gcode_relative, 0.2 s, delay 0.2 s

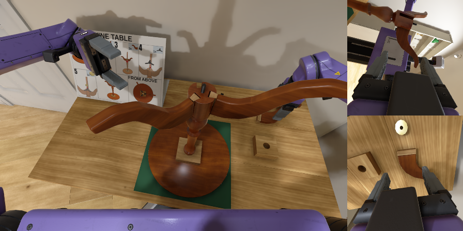R 496 -412 94, 0 0 -100, 96 -27 0, 80. L 421 135 362, -66 -75 2, 8 -5 100, 80. Base. Head 0 58. Camera 119 0 639, 53 0 -85, 0 -100 0

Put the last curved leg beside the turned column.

T1 G91 G1 X4.2 Y1.4 Z-8.9 A0.0 B-0.1 C0.2 S79.7
